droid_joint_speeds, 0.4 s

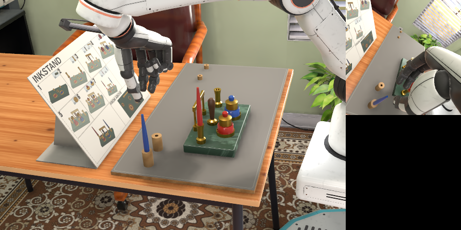R joints -41 30 61 -91 150 64, 547 271 977, -2 -1 -100, -2 -100 1, 27, tips 21 42 177, 34 90 179, 9 90 178, -14 57 94, -30 56 85. Torso joints 322. Camera -6 1199 1513, 40 -77 -50, -91 -41 -8

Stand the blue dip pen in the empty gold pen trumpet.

[-0.01, 0.04, 0.08, 0.19, -0.25, 0.24, 0.81, 0.000, 0.000, 0.000, 0.000, 0.000, 0.000, 0.000, 0.000, 0.000, 0.000, 0.000, 0.000, 0.000, 0.000, 0.000, 0.000]
